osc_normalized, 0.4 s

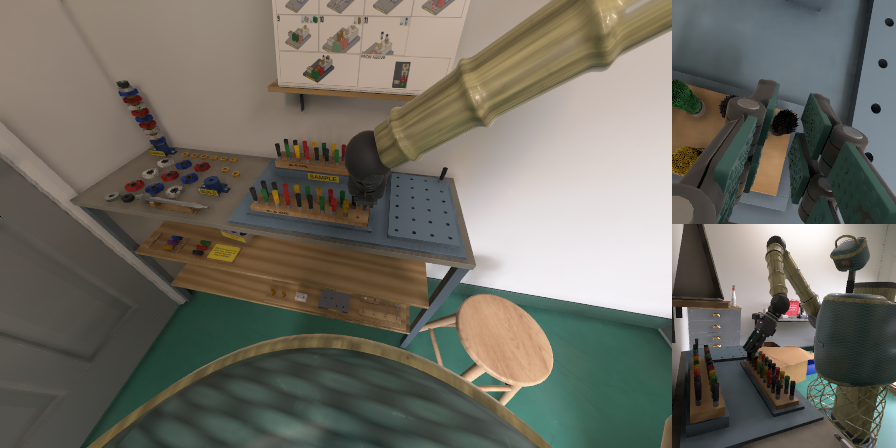R 605 58 89, 55 3 -83, 5 -100 0, 20. Base. Camera 128 20 486, 66 17 -73, 25 -97 0

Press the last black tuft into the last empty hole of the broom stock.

[0.165, -0.249, 0.366, 0.000, 0.000, 0.000, 0.39, 0.000, 0.000, 0.000]
